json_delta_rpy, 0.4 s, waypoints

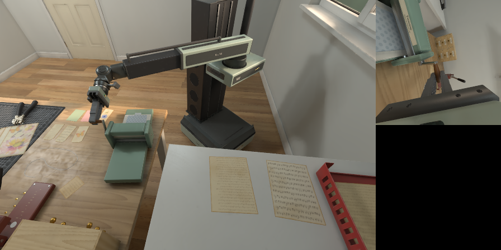R 48 -908 894, 75 -58 -32, 25 -19 95, 14. Camera 701 -901 1417, -54 42 -74, 62 79 -1

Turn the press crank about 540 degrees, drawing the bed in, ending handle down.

{"arm": {"position": {"x": 35.4, "y": -26.9, "z": -3.6}, "rotation": {"roll": 0.1, "pitch": 0.9, "yaw": -0.1}, "grip": 0.11}}
